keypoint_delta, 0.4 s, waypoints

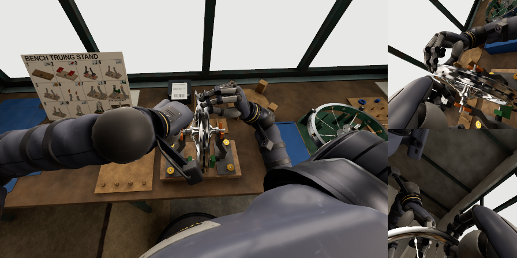R 28 329 288, -99 -3 -10, 3 -100 0, 7, tips 14 35 124, 24 57 125, 5 57 125, -10 42 56, -22 42 51. L -41 373 229, -12 97 19, -58 9 -81, 27, tips 15 -18 124, 15 -76 125, 6 -44 74, -10 -40 66, -21 -39 60. Base. Head -27 57. Camera 692, 0 84 55, 100 0 0

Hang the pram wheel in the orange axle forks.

R500500500500509500500492500t500495500i500505500m500505500r500499501l500500500 L500500500498501496502500504t500501500i500499500m500500500r500500499l500500500 B500500500 E501500
